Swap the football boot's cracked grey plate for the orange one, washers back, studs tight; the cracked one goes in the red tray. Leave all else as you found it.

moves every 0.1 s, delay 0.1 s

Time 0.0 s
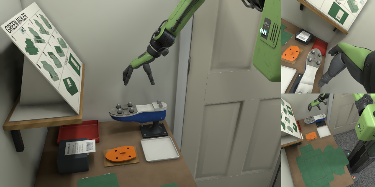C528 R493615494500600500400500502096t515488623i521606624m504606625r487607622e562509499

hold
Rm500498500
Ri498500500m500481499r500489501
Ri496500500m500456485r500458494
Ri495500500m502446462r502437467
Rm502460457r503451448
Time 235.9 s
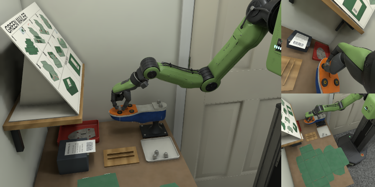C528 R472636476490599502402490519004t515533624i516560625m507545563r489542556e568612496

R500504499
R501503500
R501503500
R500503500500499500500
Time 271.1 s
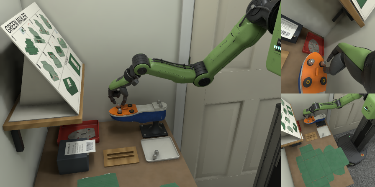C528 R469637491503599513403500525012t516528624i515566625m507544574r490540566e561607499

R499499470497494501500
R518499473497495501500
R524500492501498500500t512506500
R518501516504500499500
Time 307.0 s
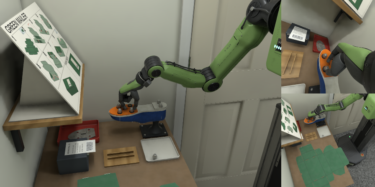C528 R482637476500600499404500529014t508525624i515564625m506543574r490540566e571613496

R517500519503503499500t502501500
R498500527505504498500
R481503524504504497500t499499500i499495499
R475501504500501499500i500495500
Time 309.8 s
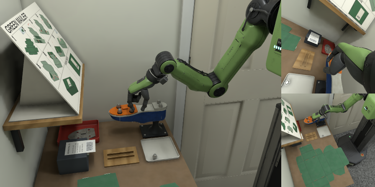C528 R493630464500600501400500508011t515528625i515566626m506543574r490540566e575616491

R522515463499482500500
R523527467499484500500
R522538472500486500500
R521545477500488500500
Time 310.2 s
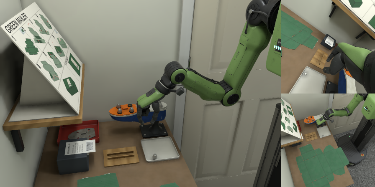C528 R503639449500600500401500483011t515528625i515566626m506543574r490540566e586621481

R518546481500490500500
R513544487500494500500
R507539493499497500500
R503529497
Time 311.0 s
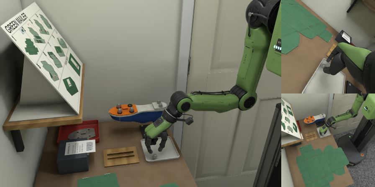C528 R510665442500600500405500470012t515528625i515566626m506543574r490540566e601623476

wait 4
R499506498
R498511497
R499514498500499500500
R500514499
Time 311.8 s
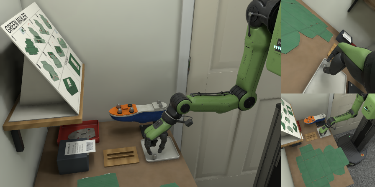C528 R509667442500600500405500470012t515528625i515566626m506543574r490540566e600623476

R500511500
R500506500
R500503500
hold
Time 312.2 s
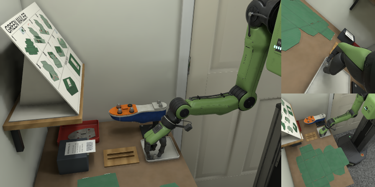C528 R509672441500600500405500469012t515528625i515566626m506543574r490540566e600623475

hold
hold
Rt500505500i500494500
hold
Rt500505500i501493500
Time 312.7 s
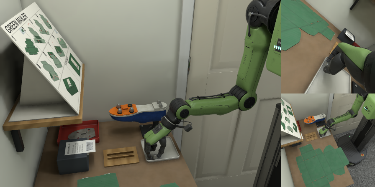C528 R509672441500600500405500469008t515530625i515563626m506543574r490540566e600623475

Ri501495500
Rt500504498i501494498
Rt500509497i501490496m500500497r500501498
Rt501513496i502488495r500500497
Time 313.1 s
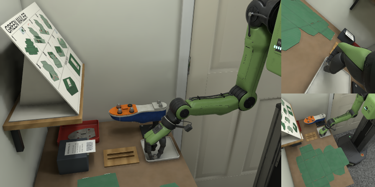C528 R509672441500600500405500469005t515531625i516560626m506543574r490540566e600623475

Rm500500497r500500497
R500499500m500500497r500500497
R500497500i501490497m500500497r500500497
R500494500m500500497r500500497
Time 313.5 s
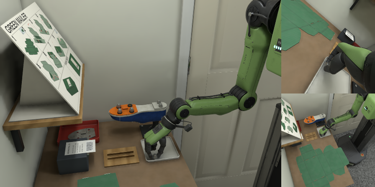C528 R509672441500600500405500469004t515532624i516559625m506543570r490540562e600623475

R500491500
R500487500m500500497r500501497
R500482500
R498473501500501500500m500500497r500501498
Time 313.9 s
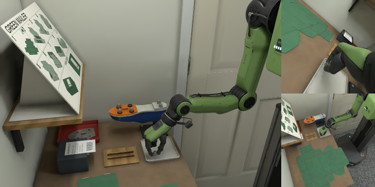C528 R509667441500600500405500469004t515533624i516560626m506544567r490541558e600623475

R495461504500503500500
R491454509500505500500m500501498r500501499
R486452514500507500500
R483454518500509500500
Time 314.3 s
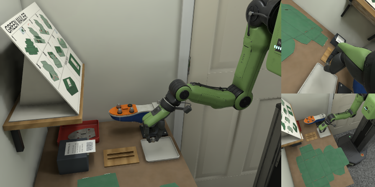C528 R506650444500600500403500474004t515533624i516560626m507544564r490542557e596623476

R481455521500512499500
R481463526500514499500
R481475531500516500500
R482487536500517500500
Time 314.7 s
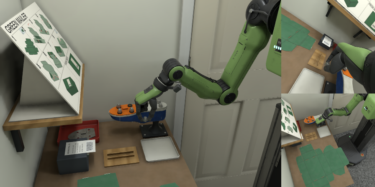C528 R498633454500600500400500493004t515533624i516560626m507545564r490542556e583620482

R483494538500518500500
R484497539500518500500
R485498538500518500500
R485498538500518500500
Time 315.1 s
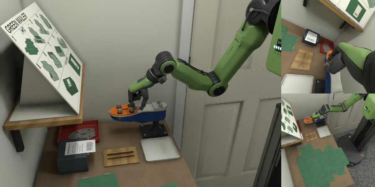C528 R491630470500600499402500520004t515533624i516560626m507545564r490542556e575616493

R484498538501518500500
R485498536501517500500
R488499532500515500500
R491501524500511500500
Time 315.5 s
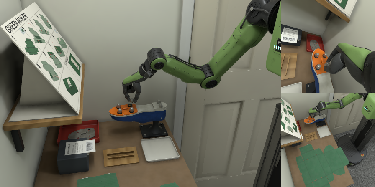C528 R484630485500600499410500544004t515533624i516560626m507545564r490542556e569611502

R495504515501506500500
R497505508
hold
hold
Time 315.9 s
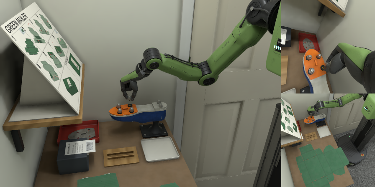C528 R482632490500600500414500552004t515533624i516560626m507545564r490542556e568609505

hold
Rt503512496m500500499r500501499
hold
hold
Rt500511497i502488496
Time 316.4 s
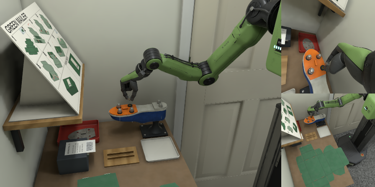C528 R482631491500600500414500551004t517533624i516560626m507545563r490543556e568609505

hold
hold
hold
hold
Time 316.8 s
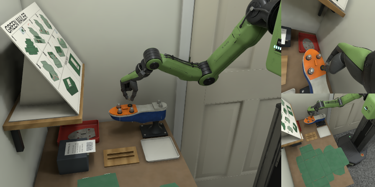C528 R482631491500600500414500551004t516533624i516560626m507545563r490543555e568609505

R501500499
hold
hold
hold
R501506500501496504500
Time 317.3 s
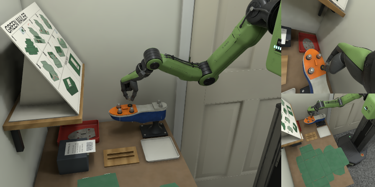C528 R482631490500600500414500551004t516533624i516560626m507545563r490543555e568609505

R502511500502492507500
R503511500501493505500
R501508500
R500507499500499501500
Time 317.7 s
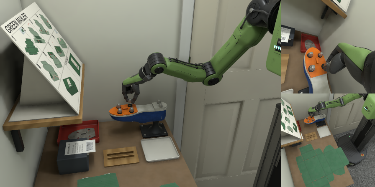C528 R483635491494600501410494544004t516533624i516560626m507545563r490543555e573610508

R499505499500499500500
R500504500
R500503500
R501503500500499500500
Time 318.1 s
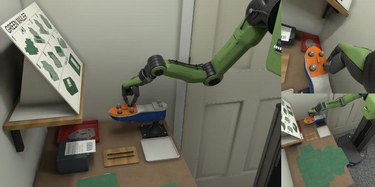C528 R483638491494600501410494543004t516533624i516560626m507545563r490543555e574611508

R500502500
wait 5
Rt500506498i501494498
Rt500499500i500499500
Rt500498500i500501500
Rt500497500i500503500
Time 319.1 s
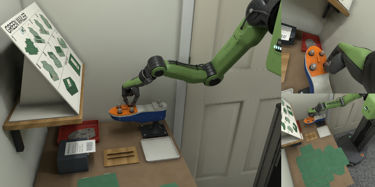C528 R483638491493600501410494542006t516531624i515561626m507545563r490543555e575611508

Rt500497500i499504500
Rt500497500
Ri500503500m500499504r500498504
Rr500497506
Rm500498505r500498507
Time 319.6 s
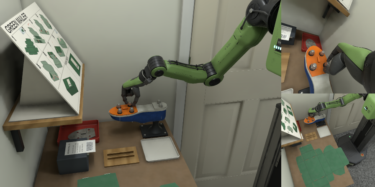C528 R483638491494600501410494542012t516528624i515565626m507544564r490543556e575611508

Rm500500506r500499506
R498499496499502499500r500500504
R493496490497504496500m500500503
R497495486496504495500m500500502r500500501
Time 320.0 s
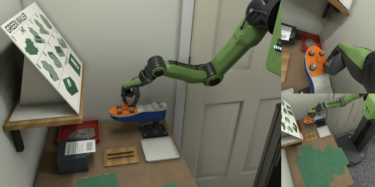C528 R483638490494600500410495543012t516528624i515567626m507543571r490540565e574611507

R508496486497502498500m500500502r500500501
R516499499500501499500
R516500518504503498500m499501502
R502500528505505497500t499500500
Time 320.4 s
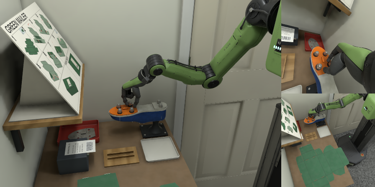C528 R485637486498600497412500547012t516528624i515567626m507543573r490540566e573612504

R486503529505505496500i499495499
R477501510501501499500i499494499
R480499485497497502500i499498499
R496499471495495503500i499500500
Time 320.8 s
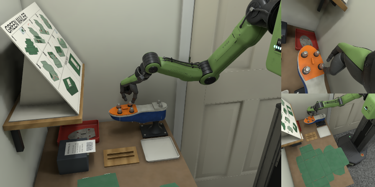C528 R481637495502600502414500551013t513527624i516566626m506544574r490540566e568609507

R515500473495496503500t511504501
R523501492499500501500t508505500
R520501516503503498500t502501500
R504500528505505497500t499500500
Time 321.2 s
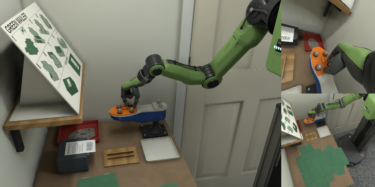C528 R484637486499600497412500547012t516528625i515566626m506544574r490540566e572612504

R488503529505505496500i499496499
R478501511501501499500
R480499485497497502500
R495499471495495503500
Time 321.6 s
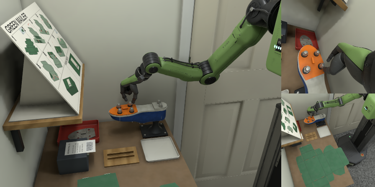C528 R481637495502600502414500551013t514527625i515566626m506544574r490540566e569609507

R514499472495496503500t510504500
R523500492499500501500t508505500
R520501516503503498500t502501500
R504500528505505497500
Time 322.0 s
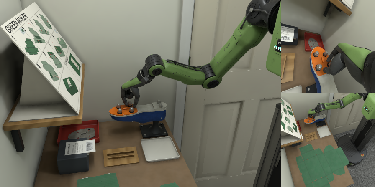C528 R484637486499600497412500547012t516528624i516566626m506544574r490540566e572612504

R487503529505504496500t499500500
R478502511501501499500i499495499
R480499485497497502500i499499500
R496499471495496503500
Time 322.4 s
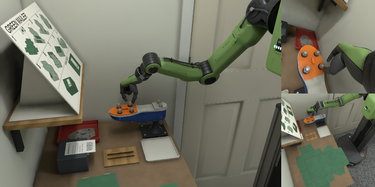C528 R481637495502600502414500551013t514526625i516566625m506544574r490540566e569609507

R514499472495497504500t510505500
R523500491499499501500t507506499
R520500516504503498500t501501500
R504500528505505497500
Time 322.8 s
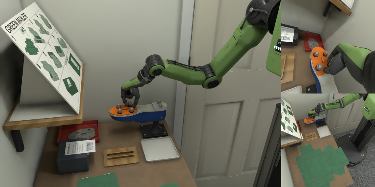C528 R484637486499600497412500547011t516528624i515566626m506544574r490540566e573612504

R487503529505505496500i499497499
R478502511501501499500i499495499
R480499485497497502500i500499500
R496499471495496503500
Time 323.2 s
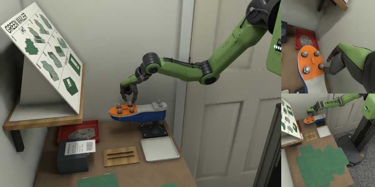C528 R481637495502600502414500551014t514526625i515566626m506544574r490540566e569609507

R514499472495496503500t510505500
R523500492499499501500t507506499
R520500517503503498500t501502500
R504500528505505497500t499500500
